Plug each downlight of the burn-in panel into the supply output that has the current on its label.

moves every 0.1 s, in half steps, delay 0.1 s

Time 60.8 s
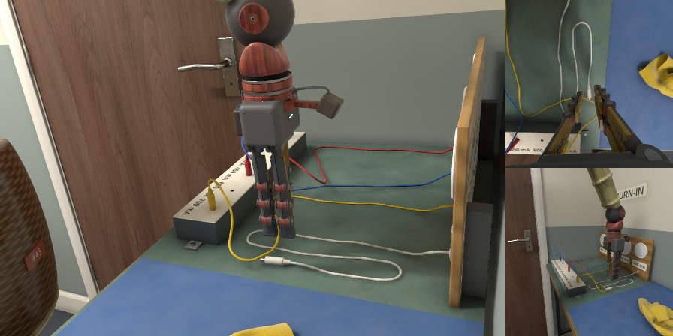C523 R500586398500600500465500406024e431437411

R500500500
hold
hold
hold
hold
hold
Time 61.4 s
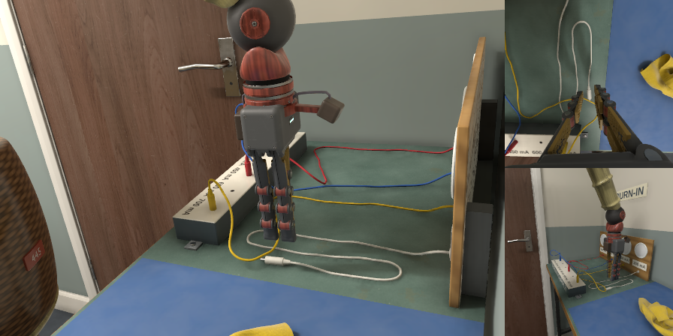C523 R500587398500600500465500407024e432438410

hold
R498498501
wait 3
R494506502
R491520501
R488540503500502500500
R488548503
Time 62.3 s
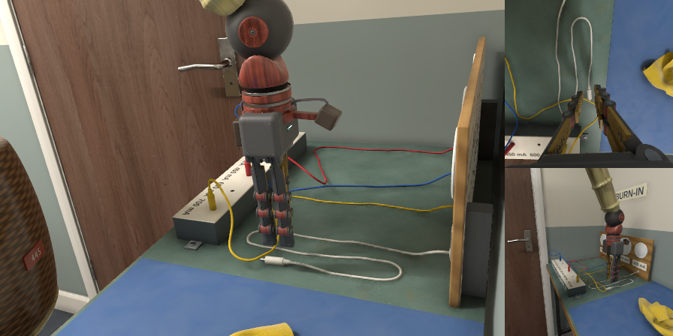C523 R499590398500600500464500407025e433439410

R489544502
R491534501
R496520500
R497510499
hold
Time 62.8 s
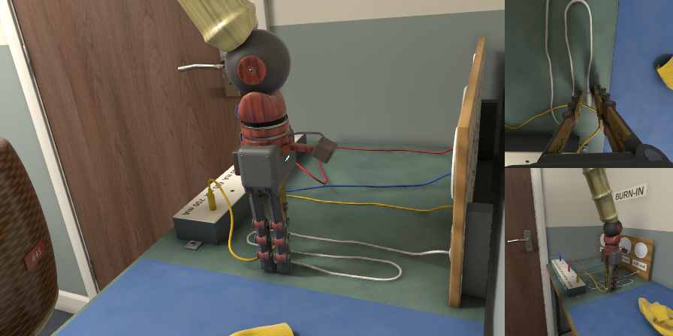C523 R498600399500600500464500407024e437445410

R497498499
R498496501500500500476
hold
hold
hold
hold
